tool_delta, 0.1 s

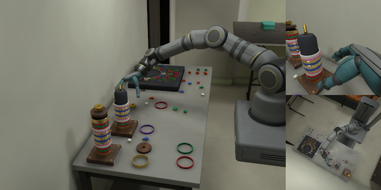R -84 589 1090, -3 67 -74, -99 -10 -6, 68, tips 13 -1 105, 17 79 106, 4 80 106. Base. Camera 709, -2 48 88, 100 4 0

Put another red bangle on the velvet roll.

R456453480495499505499t500500500i500500500m500500500 B500500500
